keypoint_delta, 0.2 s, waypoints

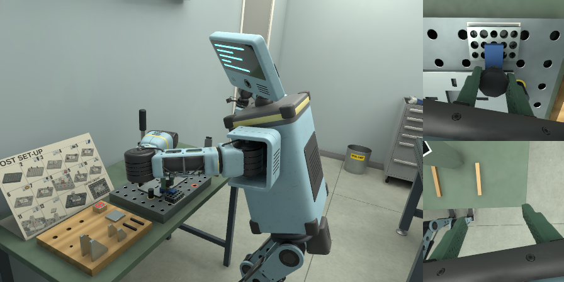R 176 511 1613, -13 99 4, 31 0 95, 81. L -151 645 1145, 0 100 0, -66 0 -75, 35. Base. Camera 719, 2 35 94, 100 -6 0

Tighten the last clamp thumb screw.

R499500500502501499500501500 L499499499517501532481501469 B501500500
